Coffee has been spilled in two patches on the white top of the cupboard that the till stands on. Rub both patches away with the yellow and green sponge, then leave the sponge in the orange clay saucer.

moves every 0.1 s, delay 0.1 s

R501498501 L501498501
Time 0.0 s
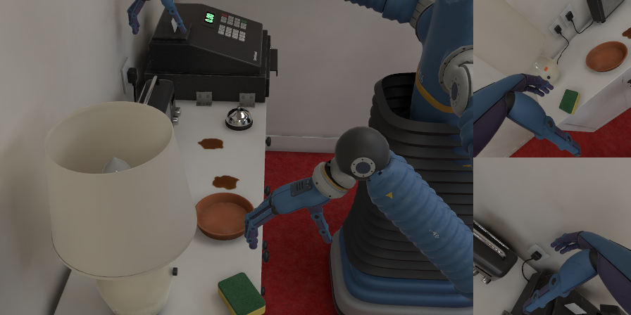C537 R446652603500600500400500507116t515473639i523611642m506611642r489611637e540634699 L525677424500600500600500493116t515527639i523389642m506389642r489389637e638705408

L495503501500496500500t500497501i500504500m500504500r500504500
L484512500500490500500t500494502i500507500m500507500r500507500
L476521499500486500500t500491502i500510500m500510500r500510500
L472526498500485500500t500492501i500510500m500511500r500510500
L472528498499484501500t500494500i500505500m500505500r500505500
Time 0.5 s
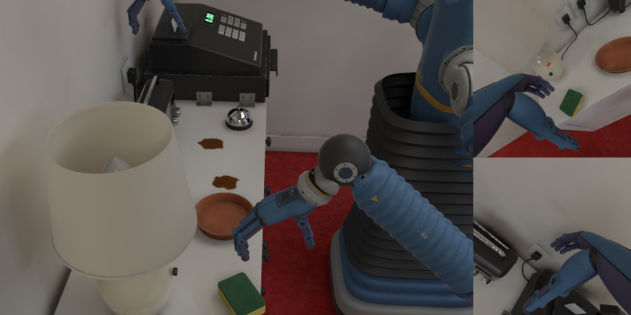C537 R446652603500600500400500507116t515473639i523611642m506611642r489611637e540634699 L516686424501600501599499511103t515518641i523400642m506400642r489399637e637703408

L472529499499484501500t500495501i500505500m500505500r500505500
L475530500499485501500t500494501m500502500
L478530499500485501500t500484502i500510500m500506500r500503500
L485529500500484501500t500501500i500501500m500501500
L491526500499484501500t500495501i500505500m500503500
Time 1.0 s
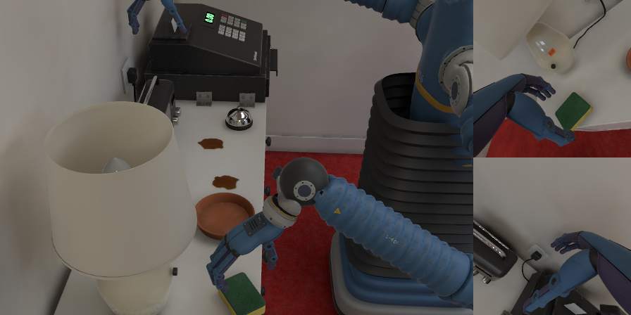C537 R446652603500600500400500507116t515473639i523611642m506611642r489611637e540634699 L503702423501600501592499539082t515505643i523409642m506406642r490404637e634701407

L496517501499489501500t500507499i500496500m500499500
R502498501 L499506501500495501500m500499500
hold
Lt500501499i500499500
hold
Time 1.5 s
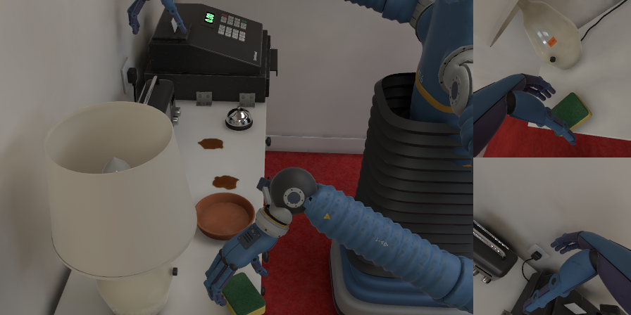C537 R446652603500600500400500507116t515473639i523611642m506611642r489611637e540634699 L502707423500600500588500548091t515512643i523405642m506405642r490404637e634702408

hold
Lt500501498
L502496501
L502495501
L502496501
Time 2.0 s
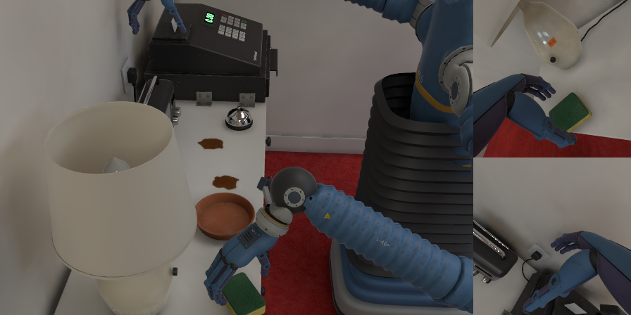C537 R446652603500600500400500507116t515473639i523611642m506611642r489611637e540634699 L502707423500600500588500548092t515512642i523405642m506405642r490404637e634702408

hold
hold
hold
L499508502i500502500m500502500r500502500
L498517503t500499502i500506500m500506500r500506500
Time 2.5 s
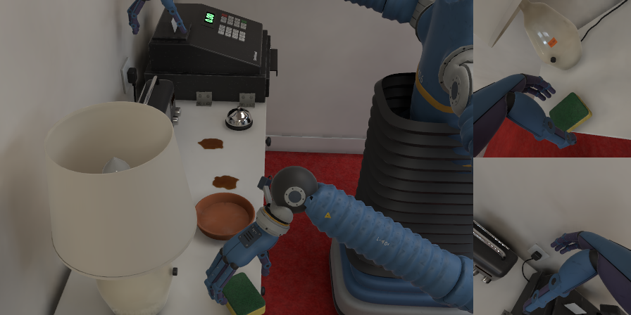C537 R446652603500600500400500507116t515473639i523611642m506611642r489611637e540634699 L502708423500600500588500548092t515512642i523405642m506405642r490405637e634702408

L499521502t500492500i500509500m500509500r500509500e503507502
L500518501t500490500i500511500m500511500r500511500e503506502
L501513501t500489500i500511500m500511500r500511500e502506502
L502507501i500511500m500511500r500511500e500505502
L502502501t500493499i500510500m500510500r500510500e500502501
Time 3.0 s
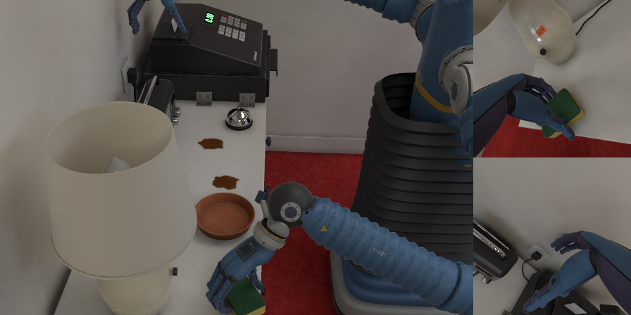C537 R446652603500600500400500507116t515473639i523611642m506611642r489611637e540634699 L501717423500600500588500548066t515503643i523421642m506421642r490420637e636706409

Lt500494500i500505500m500505500r500505500e498501501
Lt500492501i500505500m500504500r500504500
L501499501t500489502
Lt500492502i499506499m500504499r500505500
Lt501475503i499516496m500509497r500507500
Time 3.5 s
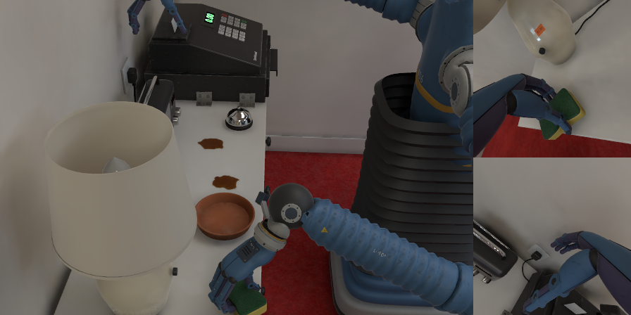C537 R446652603500600500400500507116t515473639i523611642m506611642r489611637e540634699 L501717423500600500588500548055t515496643i523426643m506426642r490426638e636706409

Lt502458501i498524493m500514496r500507500
Lt502455499i498523492m500513496r500506500
Lt502465499i498518495m500512498r500508499
Lt501477499i499514497m500510499r500510499
Lt501488499i500510499m500508500r500511499
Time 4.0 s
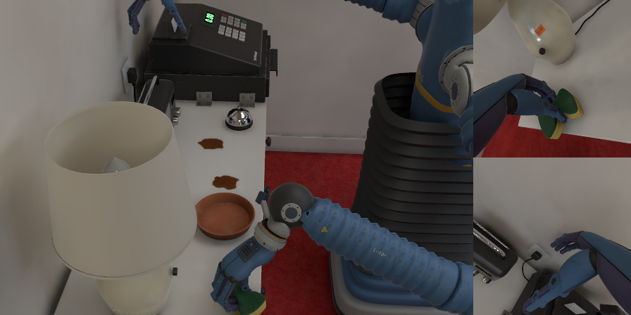C537 R446652603500600500400500507116t515473639i523611642m506611642r489611637e540634699 L502717423500600500588500548022t515476646i522439640m506438641r489435638e636706409

L501491503500502500500t500495499i500506499m500505500r500507499
L501475509500505500500t500496499i500505499m500504500r500503499
L501465521500507500500t500496500i499505499r500502499
L501466536500508500500t500496501i500504500m500503500
L501476548500509500500t500496500r500502499
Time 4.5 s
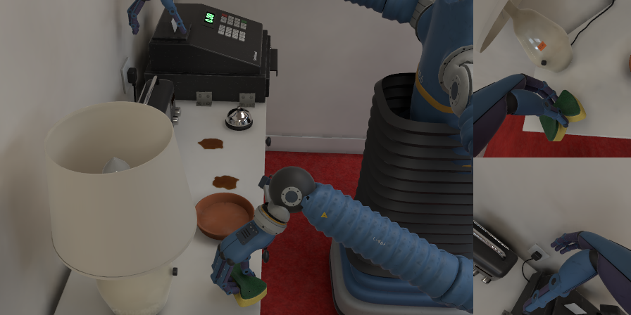C537 R446652603500600500400500507116t515473639i523611642m506611642r489611637e540634699 L501706432500600500592500540032t515486644i523438642m506439642r489438638e633700407

L500488555500509500500t500496500i500504499m500502499
R501499501 L500495557500509500500m500502499r500501499
L500498557501509500500t500495500i499503499
L500498558501509501500t500496500
L500498558501509501500r500501500
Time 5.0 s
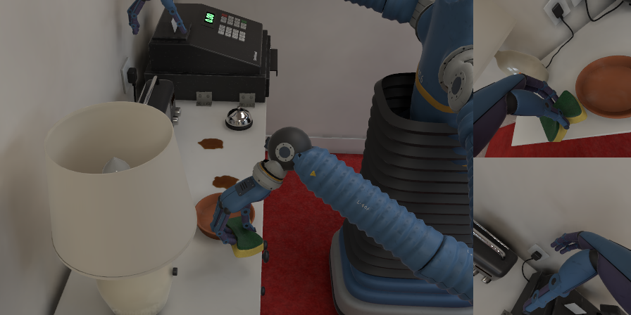C537 R446652603500600500400500507116t515473639i523611642m506611642r489611637e540634699 L501704461500600499597500524035t515488644i523437643m506438643r489437638e623695407

L500498558501508500500
L500498558500508500500
L500498558500509500500
L500498557501509500500t499496500
L501500557501509500500
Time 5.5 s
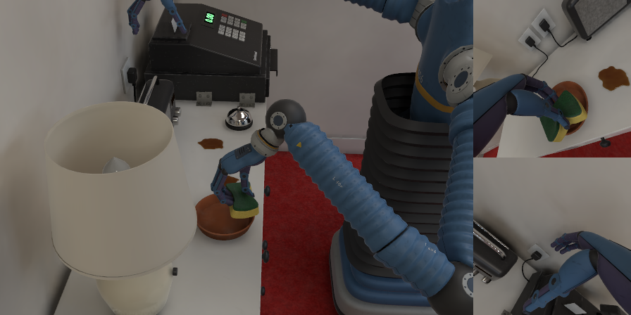C537 R446652603500600500400500507116t515473639i523611642m506611642r489611637e540634699 L501704491500600499600500509036t515488644i523437643m506438643r489437638e604707417

L501502557500509500500
L500505553500509500500
L500508547501508500500
L501507533501506500500
L501502516
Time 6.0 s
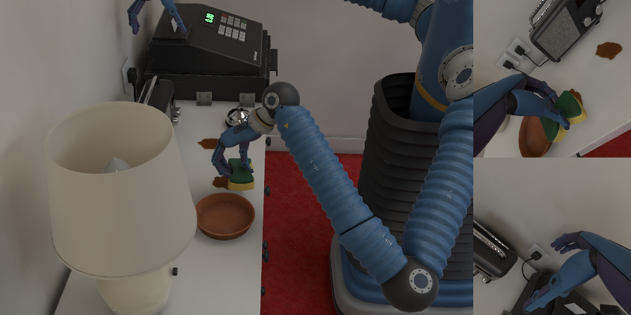C537 R446652603500600500400500507116t515473639i523611642m506611642r489611637e539634699 L501708516500600500600500495036t515489644i523437643m506438643r489437638e589716430

L501499504500501500500
hold
R501498501
hold
hold
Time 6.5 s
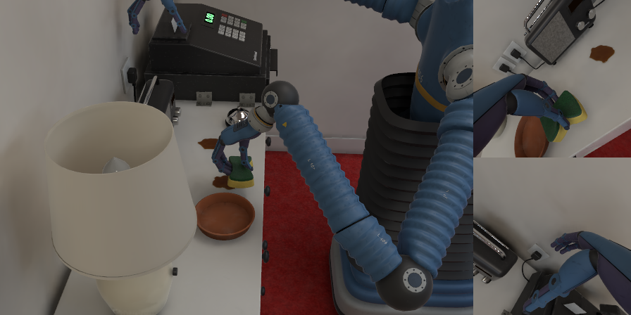C537 R446652603500600500400500507116t515473639i523611642m506611642r489611637e540634699 L501708517500600500600500494036t515489644i523437643m506438643r489437638e589717430

L501509502
L501520503
L501524504
L499520504
L492511504
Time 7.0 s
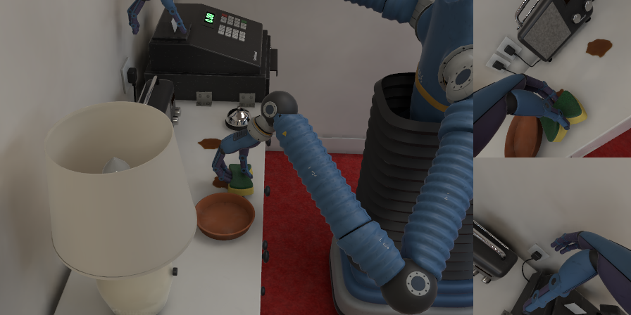C537 R446652603500600500400500507116t515473639i523611642m506611642r489611637e539634699 L500717518500600500600500494037t515489644i523437643m506438643r489437638e592720430

L483505503
L473502503
L467501502
L472501503
L482500503500500501500
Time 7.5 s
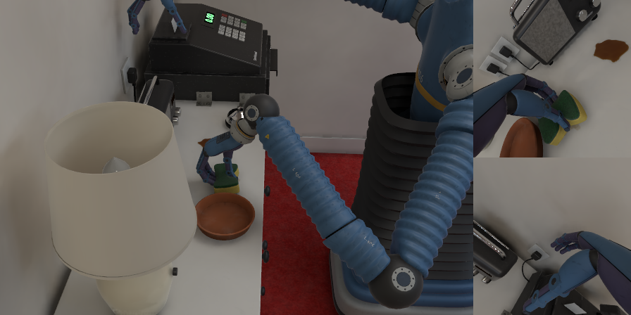C537 R446652603500600500400500507116t515473639i523611642m506611642r489611637e539634699 L488718519501600500600499494038t515491644i523438643m506439642r489437638e584722436

L493500504
L504500504
L519500502
L531500501
L536500500
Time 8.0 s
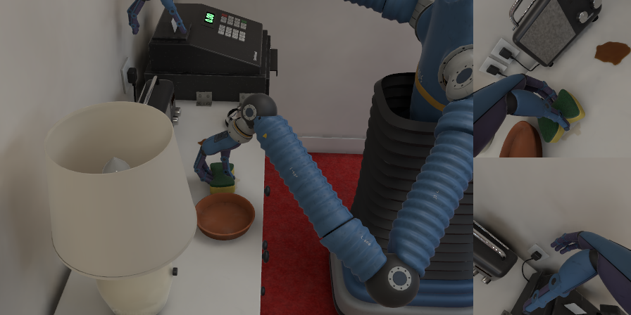C537 R446652603500600500400500507116t515473639i523611642m506611642r489611637e539634699 L492718520500600500600500494037t515490644i523436643m506438643r489436638e587722435

L532499502r500502499
L516494514
L501489528
L491489541r500501500
L489492546
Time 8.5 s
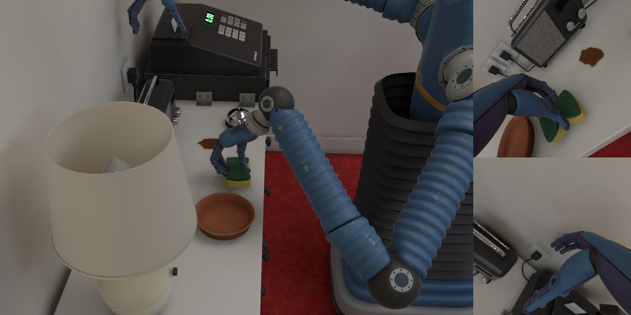C537 R446652603500600500400500507116t515473639i523611642m506611642r489611637e539634699 L498715530500600500600500494037t515490644i523436643m506438643r489436638e582724440

R502498502 L489495548
L489497548
R502498501 L489500547
R501498500 L490504544
L492507536
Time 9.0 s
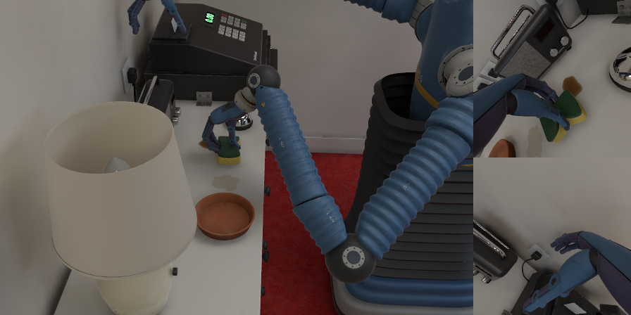C537 R446652603500600500400500507116t515473639i523611642m506611642r489611637e539634699 L492715554500600500600500494037t515490644i523436643m506438643r489436638e564728461

L492508528
L487506517
L480503508e493498508
L471502503
L466501502
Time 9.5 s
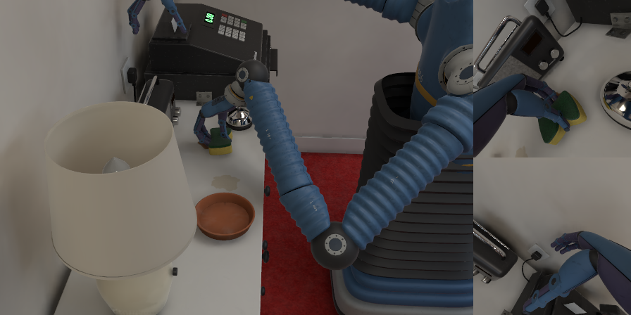C537 R446652603500600500400500507116t515473639i523611642m506611642r489611637e539634699 L483718562501600500600499493038t514491644i523438643m506438643r489436638e558728469

L471501502
R501498501 L480501502
L493501502
L504500502
L520500501
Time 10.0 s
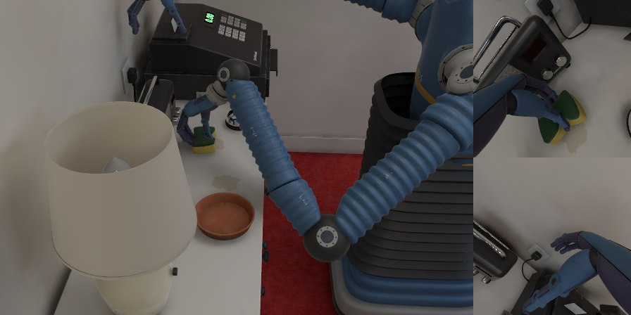C537 R446652603500600500400500507116t515473639i523611642m506611642r489611637e539634699 L475718564500600500600500494038t514491644i523437643m506438643r489435638e555727472

L534501500
L538501499
L534499496
L522488484e509496482
L510477471
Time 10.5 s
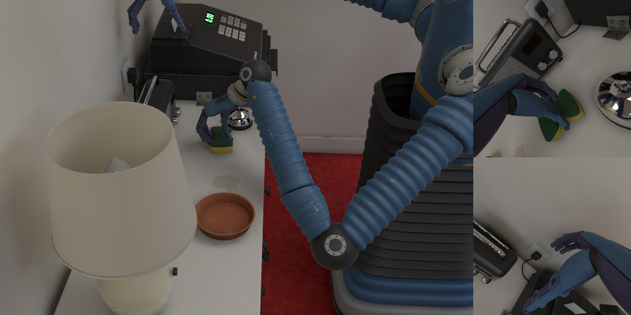C537 R446652603500600500400500507116t515473639i523611642m506611642r489611637e539634699 L490716561500600500600500494037t515490644i523436643m506438643r489435638e561729466

L504470461
L503471456
L503476452
L503484450
R501499501 L503492448
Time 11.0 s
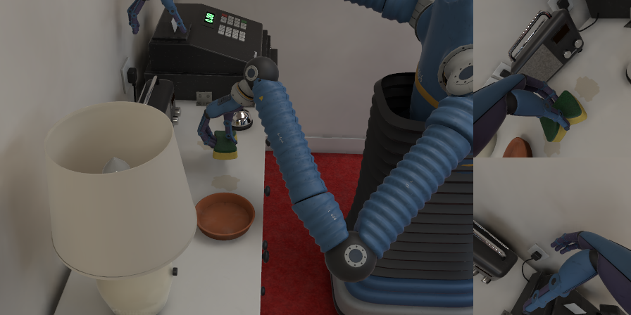C537 R446652603500600500400500507116t515473639i523611642m506611642r489611637e540634699 L491704537500600500600500493037t515489644i523436643m506438643r489435638e568721450

L502496448
L503498448
L503498448
L503498447
L503498447
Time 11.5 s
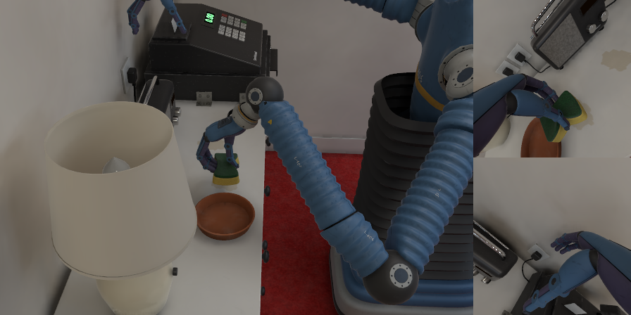C537 R446652603500600500400500507116t515473639i523611642m506611642r489611637e539634699 L492704509500600500600500493037t515489644i523436643m506438643r489435638e587716431

L503499448
L502501450
L502503456
L502504465
L502503481e516492490
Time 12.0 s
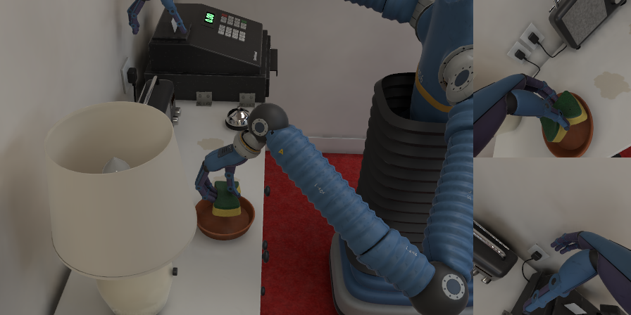C537 R446652603500600500400500507116t515473639i523611642m506611642r489611637e540634699 L492706484500600500600500493037t515489644i523436643m506438643r489435638e604709418

L501500494e505497496
hold
R501499502
hold
L502504501
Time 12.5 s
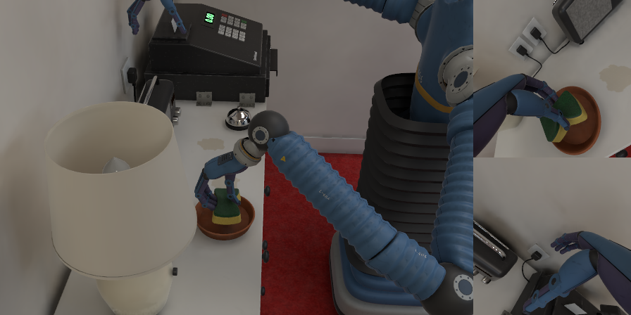C537 R446652603500600500400500507116t515473639i523611642m506611642r489611637e539634699 L492706483500600500600500494037t515489644i523436643m506438643r489435638e606707417

R502498501 L502515501
L501521501
L501518501
L501511501
hold
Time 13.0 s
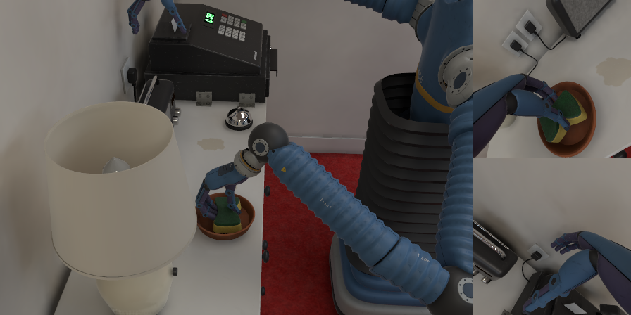C537 R446652603500600500400500507116t515473639i523611642m506611642r489611637e540634699 L492714483500600500600500494037t515490644i523436643m506438643r489435638e609710417

hold
hold
Lt500497500i500502499m500500499r500500499
L501500501t500504500i500492500m500490500r500490500
Lt500512498i500481499m500481500r501486500
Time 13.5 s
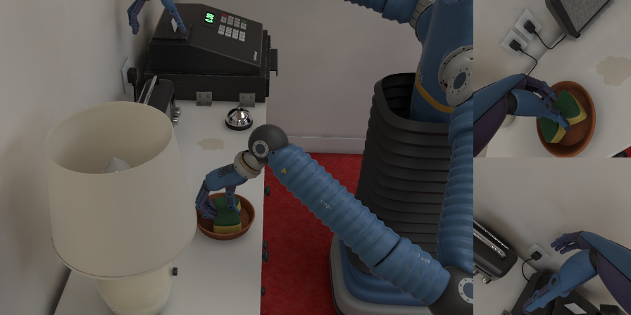C537 R446652603500600500400500507116t515473639i523611642m506611642r489611637e539634699 L492715483500600500600500494043t515492644i523433643m506434643r489432638e609710417

Lt500513498i500479499m500481500r501481500
Lt500510498i500483499m500482499r500485499
Lt500507498i500493499m500492499r500491499
Lt500504499i500499500
hold
